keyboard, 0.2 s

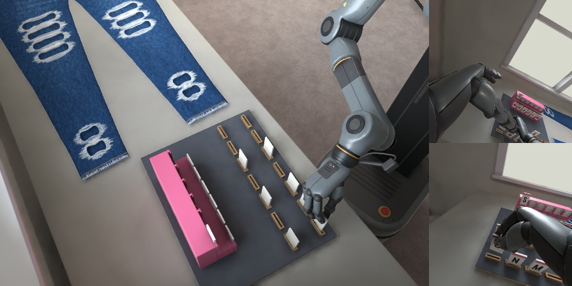R 225 835 289, 6 89 -45, -91 -14 -39, 0, tips 17 39 123, 24 55 124, 6 54 124, -13 40 62. L 393 548 209, -78 47 42, 48 0 88, 96, tips 17 13 122, 29 -106 124, 6 -107 125, -18 -107 121. Camera 946, -3 86 51, 100 4 0

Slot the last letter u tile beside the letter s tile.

R> a32 r27 s1 k1 ring 0 0 -2
